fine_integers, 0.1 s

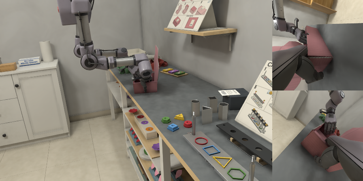R 360 -97 817, 15 11 -98, 7 99 12, 3, tips 17 48 120, 22 67 125, 5 65 125, -12 65 122, -32 66 109. L 391 141 829, 65 -8 -75, 5 100 -5, 24, tips 15 -27 124, 22 -66 126, 5 -67 125, -13 -67 122, -32 -67 109. Base. Camera 49 -1466 1318, 17 93 -33, 98 -21 -8
36017,-9665,81656,1154,29901,1686,297,1742,4848,12002,2232,6744,12466,500,6545,12454,-1237,6507,12207,-3212,6637,10925,39098,14069,82874,402,24250,-900,2428,1479,-2713,12426,2217,-6614,12551,500,-6669,12491,-1256,-6703,12157,-3230,-6724,10922,0,0,0

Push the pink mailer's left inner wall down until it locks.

36019,-9684,81636,1162,29897,1691,0,1842,6348,11202,2232,5944,12267,500,5542,12048,-1236,6390,12187,-3212,6537,10925,39141,13960,82867,590,24319,-1040,1688,1479,-3113,12426,2117,-6014,12551,500,-6269,12491,-1256,-6203,12157,-3130,-6224,10922,3,-8,-2
